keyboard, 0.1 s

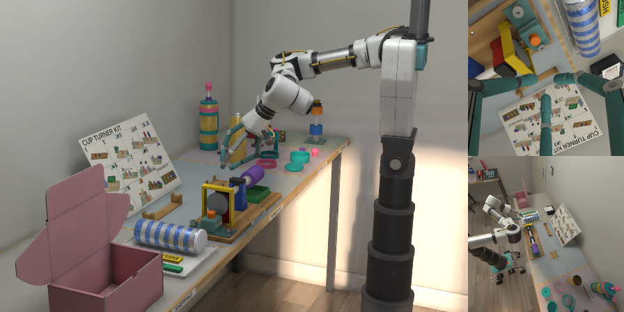R -20 627 1949, -52 82 23, -85 -50 -17, 26, tips 0 -19 199, 16 9 199, -17 10 199. Base. Camera 869, 0 30 96, 100 0 0

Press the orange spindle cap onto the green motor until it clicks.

> z8 thumb 0 -5 0 index 4 2 0 middle -4 2 0
